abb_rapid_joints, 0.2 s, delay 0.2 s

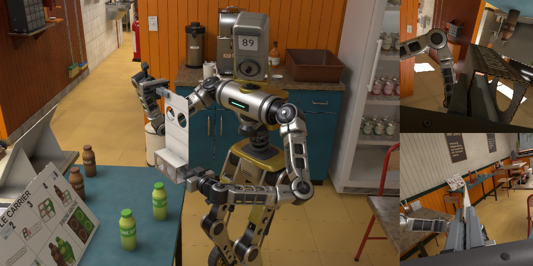R joints 53 18 -6 106 -77 78 -22, 427 -59 1263, 5 100 0, 100 -5 0, 2. L joints 36 40 -45 93 -41 57 96, 433 39 989, -5 -100 -1, 100 -5 -1, 2. Torso joints 409. Base. Camera 1194 1021 1744, -58 -68 -44, -76 65 1
T_ROB_R: MoveAbsJ [53.0,18.0,-5.7,106.4,-76.6,78.4,-22.3], vmax, fine, tool0;
T_ROB_R: g_MoveTo 2.5;
T_ROB_L: MoveAbsJ [36.2,40.0,-45.5,93.4,-41.5,57.3,96.0], vmax, fine, tool0;
T_ROB_L: g_MoveTo 2.3;
Set_torso [409.2];
Set_base [0.0,0.0,0.0];

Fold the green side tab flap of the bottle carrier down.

T_ROB_R: MoveAbsJ [53.3,17.8,-5.8,105.2,-76.9,79.0,-17.9], vmax, fine, tool0;
T_ROB_R: g_MoveTo 0.0;
T_ROB_L: MoveAbsJ [36.1,39.9,-45.5,93.3,-41.4,57.5,95.8], vmax, fine, tool0;
T_ROB_L: g_MoveTo 0.0;
Set_torso [410.2];
Set_base [-0.1,0.0,0.0];
